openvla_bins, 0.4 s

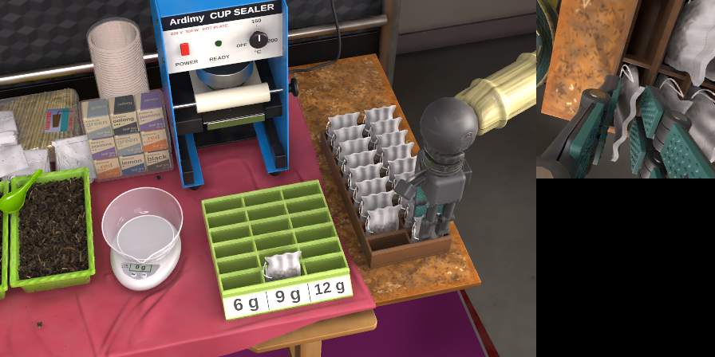R 280 73 1537, 2 66 75, -25 -72 65, 20. Base. Camera 1274, -2 -67 -74

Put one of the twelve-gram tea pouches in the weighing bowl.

128 129 129 128 128 128 19 128 128 128
